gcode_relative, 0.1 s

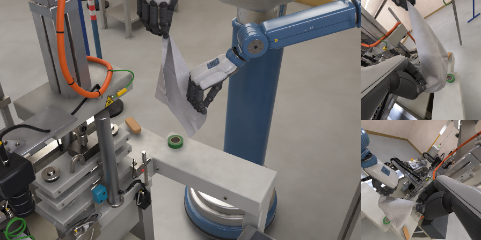R 707 56 477, 3 0 -100, 96 27 3, 0, tips 23 63 174, 30 79 178, 6 70 177, -18 71 173, -39 73 155. L 729 234 274, 2 -3 -100, -66 75 -4, 0, tips 22 -63 174, 30 -80 178, 6 -76 177, -18 -72 173, -39 -75 155. Camera 1650 828 1087, -62 -47 -63, -60 80 -1

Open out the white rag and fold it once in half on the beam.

T1 G91 G1 X0.0 Y0.4 Z0.0
T2 G91 G1 X-0.1 Y0.5 Z0.0
